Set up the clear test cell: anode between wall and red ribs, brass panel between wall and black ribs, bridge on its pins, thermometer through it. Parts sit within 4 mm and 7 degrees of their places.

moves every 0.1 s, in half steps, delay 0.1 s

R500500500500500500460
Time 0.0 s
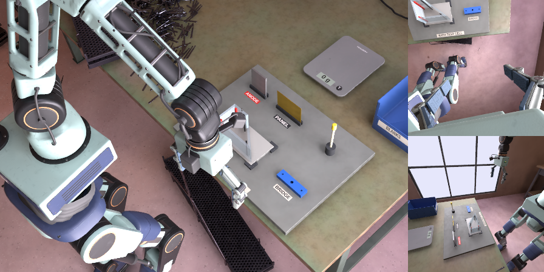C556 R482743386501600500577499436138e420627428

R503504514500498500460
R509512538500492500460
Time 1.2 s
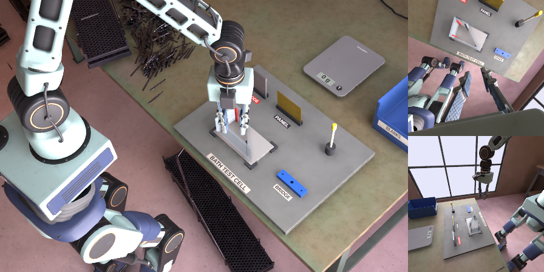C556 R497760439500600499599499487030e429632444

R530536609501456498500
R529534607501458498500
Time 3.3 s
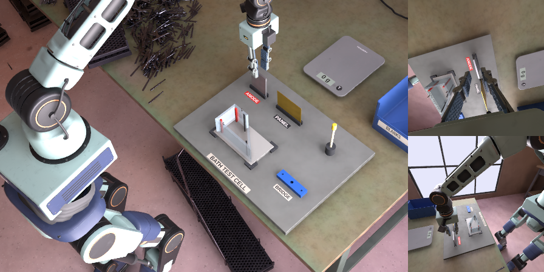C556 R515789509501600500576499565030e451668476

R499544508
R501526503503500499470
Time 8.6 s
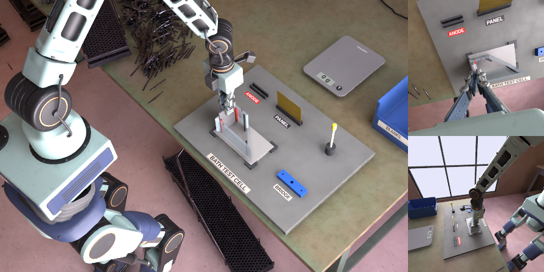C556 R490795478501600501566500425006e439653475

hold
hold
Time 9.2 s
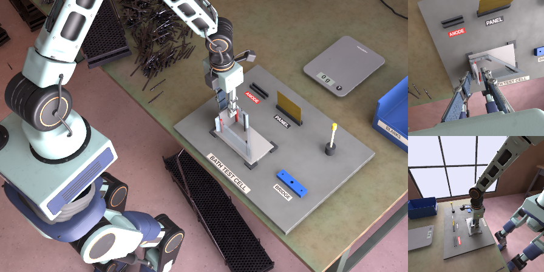C556 R490793478501600501566500425030e438653475

R558456511500448500500
R583474512497428501500e536518488
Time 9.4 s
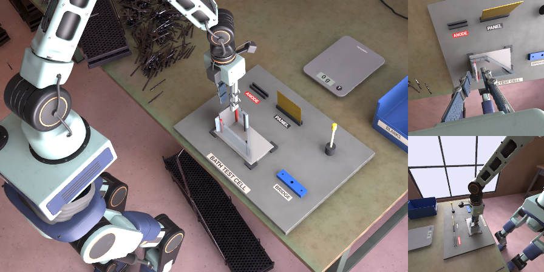C556 R493787479502600501574499433030e436649473

R587490513497420501500e547530490
R578498514500418500500e551532485
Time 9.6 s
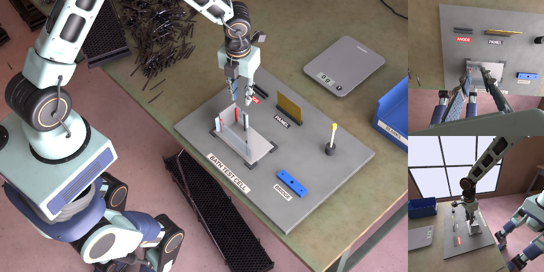C556 R506784481501600500594499465030e443653471

R574500513500420500500
R577500512500420500500
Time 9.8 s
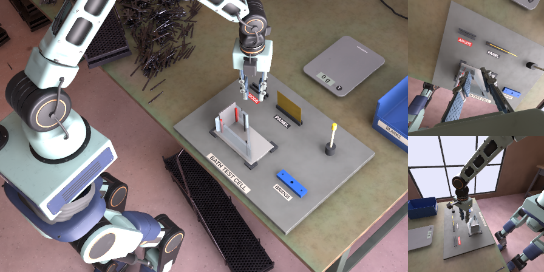C556 R514784482500600500600500495030e448657469

R576502513502420501500
R576506513503424499500
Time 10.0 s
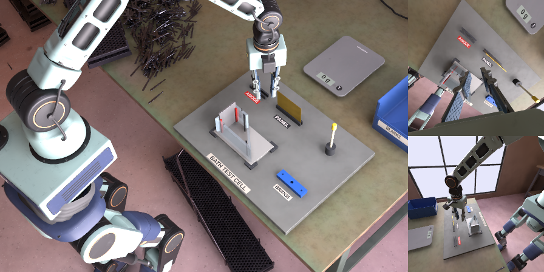C556 R520784483500600500598500518030e451659467

R581512513501428498500
R566520512501442498500
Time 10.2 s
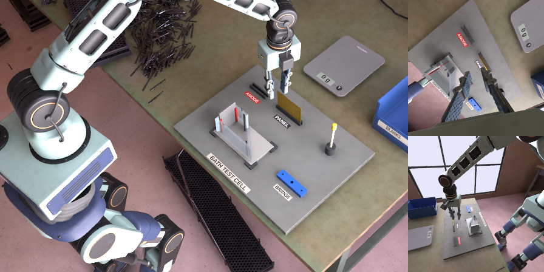C556 R529785484500600500589500545030e457664465

R538528508501464498500
R516522504501484498500
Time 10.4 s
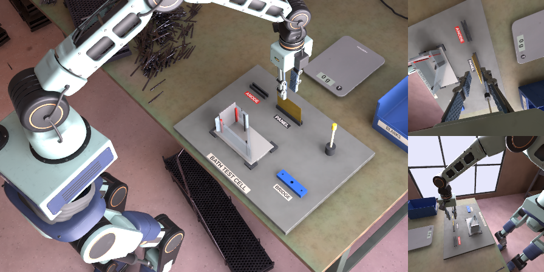C556 R535788486500600500579500562030e463671463

R504510501501494498500
hold
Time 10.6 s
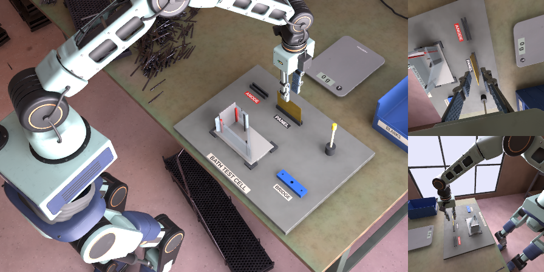C556 R536790486500600500575500566030e465674463

hold
hold
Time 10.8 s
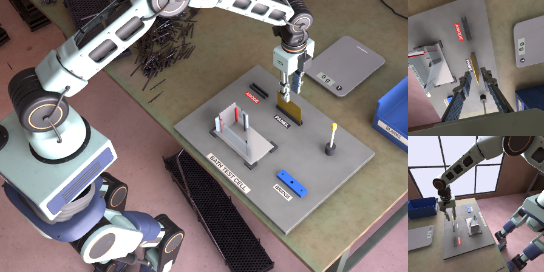C556 R536790486501600500575500566030e464674463

hold
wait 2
R502520501
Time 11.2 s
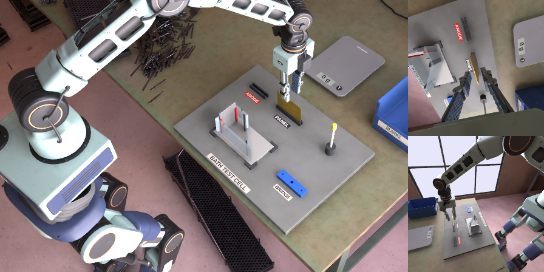C556 R536790486501600500576499566030e464674463

R503540499
R501540498500502500500
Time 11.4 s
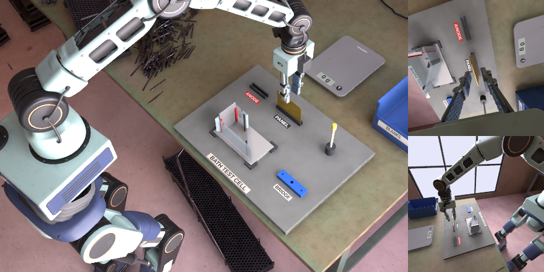C556 R536793486501600500576499566030e465675463

R500524500502502501470
R500512500
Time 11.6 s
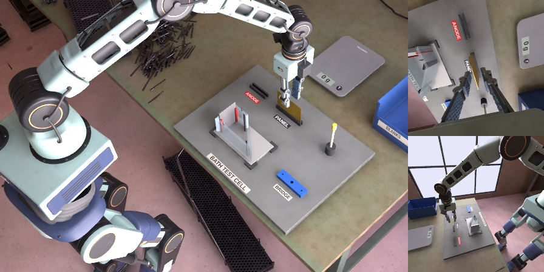C556 R536796486500600500576499565030e466678463

hold
hold
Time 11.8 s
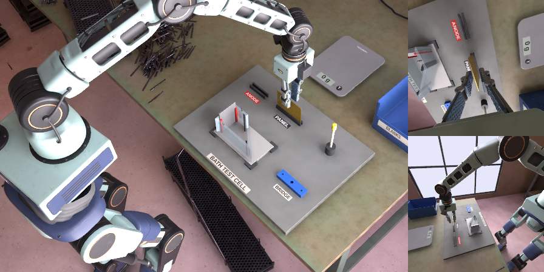C556 R537797486500600501576499565016e467679463

hold
hold
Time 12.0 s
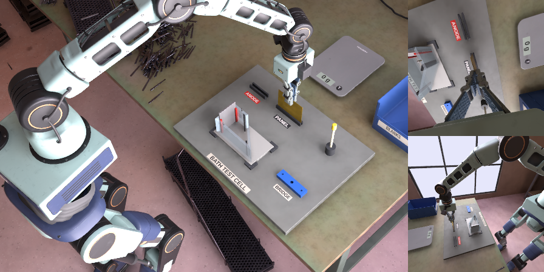C556 R536797486500600501576499565001e467679463

hold
hold
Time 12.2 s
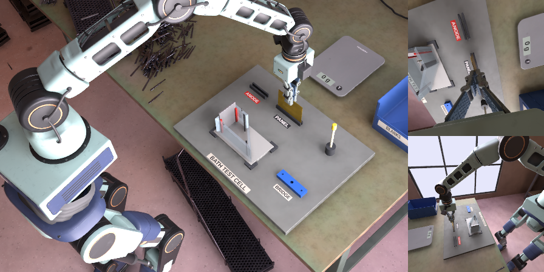C556 R536797486500600501576499565000e467679463

R500494500
R500470500
R498440499498502499500e480464503
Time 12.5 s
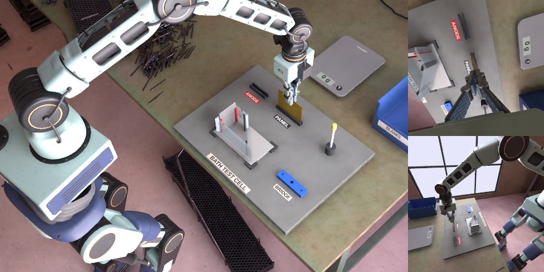C556 R536796486500600501576499565000e466677462

R488410491496514499500e466442505
R475394482496528500500e454426502
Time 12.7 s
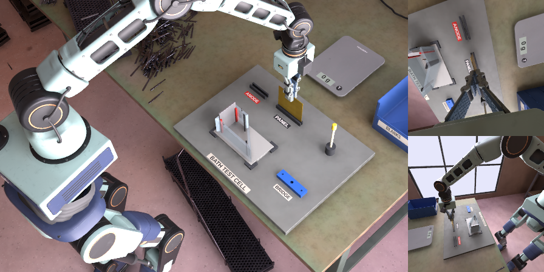C556 R536791485501600501577499564000e465675463

R448404463494540500500
R420436445492548499500
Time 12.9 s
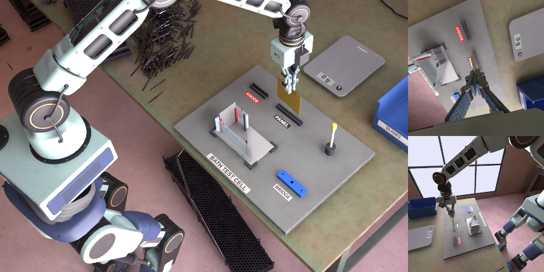C556 R534779484501600499583499556000e459666463

R404466430492554499500
R399488426492554499500
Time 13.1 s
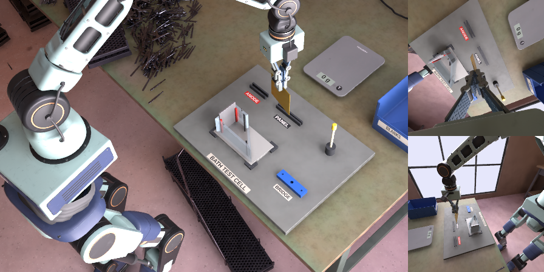C556 R526772478502600496591500541000e452656462

R411506435492544499500
R426514447494532500500
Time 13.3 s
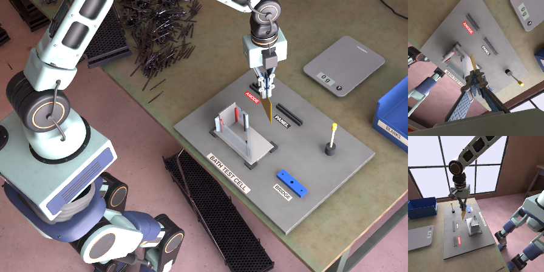C556 R515770470502600494598500521000e444648461

R453522465496520500500
R477526483497512501500
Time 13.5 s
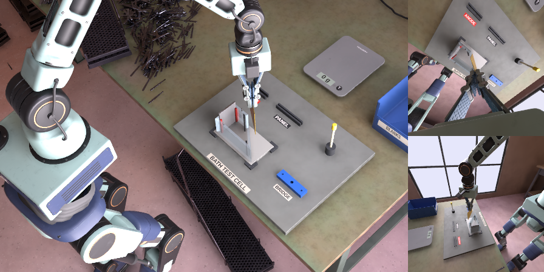C556 R506772464502600492600499508000e440644460

R493518495
hold
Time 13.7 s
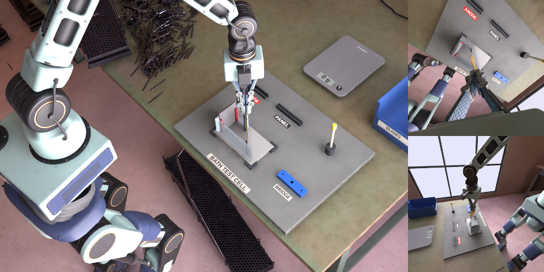C556 R503775462501600491600499504000e440644461

hold
hold
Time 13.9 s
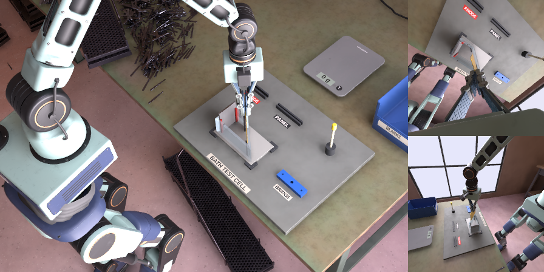C556 R503776462501600490600500503000e440645461

hold
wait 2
R498512499499500497500
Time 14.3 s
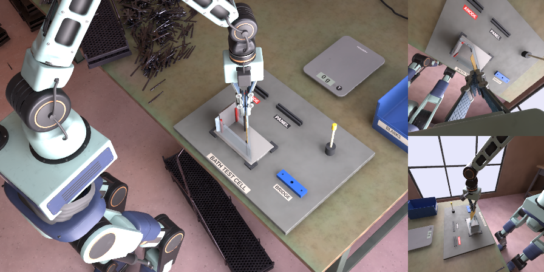C556 R503775462501600490600500503000e440645461

R498524499
R504518501
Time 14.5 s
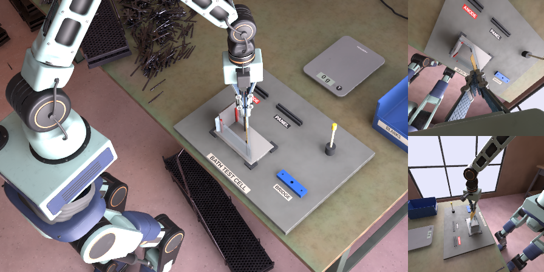C556 R503778462502599490600499503000e441646462

R507506503
R504500512
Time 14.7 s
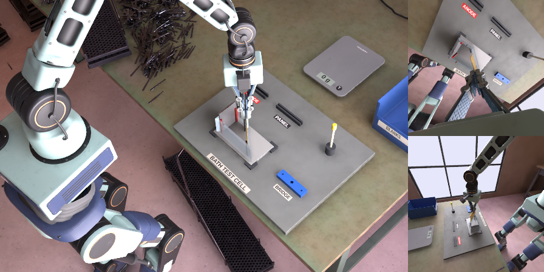C556 R504779462501599490600499503000e442647462

R501502520
R501506515501500498500
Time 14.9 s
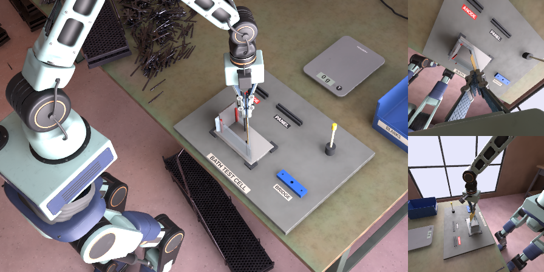C556 R504779463501599490600499503000e442647463

R500510504503500499500
R501514496506500500500
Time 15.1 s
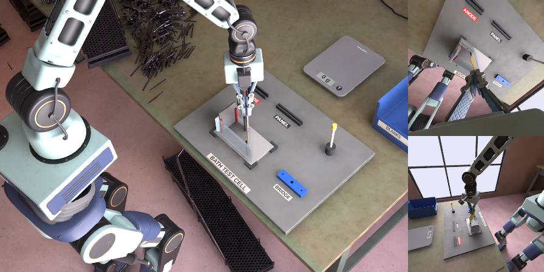C556 R504780465502600490600499503000e442647464

R501520492509500499500
R499534491511500498500e522508481
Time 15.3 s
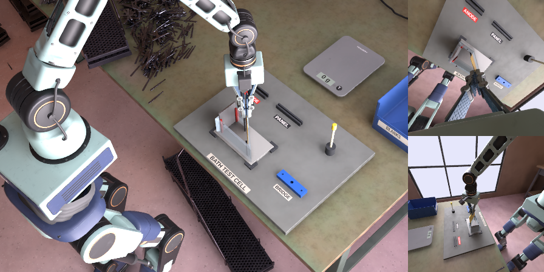C556 R504783464501600494600499503000e444648461

R499548491513502500500e531516480
R500552494508502501500
